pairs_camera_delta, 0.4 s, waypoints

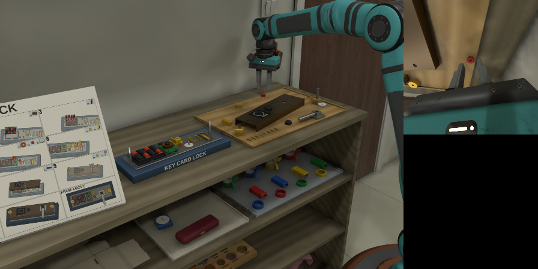R 244 -190 1621, 3 90 43, -86 -20 48, 29. Base. Camera 592, -4 -90 -43

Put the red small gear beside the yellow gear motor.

position x=-1 y=+25 z=+9 rotation rx=+0.0 ry=+0.1 rz=+0.1 | base forward=+0 left=+0 turn_left=+0.0
